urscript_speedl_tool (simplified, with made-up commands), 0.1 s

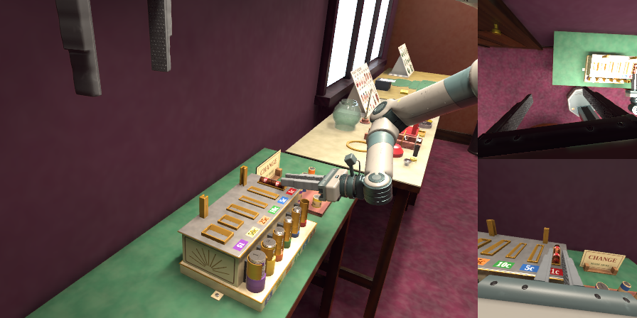R 167 509 946, -84 20 50, 51 0 86, 22. L -123 88 416, 0 100 0, 34 0 94, 128. Base. Camera 673, 2 43 90, 100 -4 0

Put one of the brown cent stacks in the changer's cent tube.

right: speedl(in_tool([-0.034, 0.000, 0.023, 0.00, 0.00, 0.00]), a=5)
right: rq_move(218)
left: speedl(in_tool([0.000, 0.000, 0.000, 0.00, 0.00, 0.00]), a=5)
left: rq_move(0)
set_base([0.000, 0.000, 0.00])
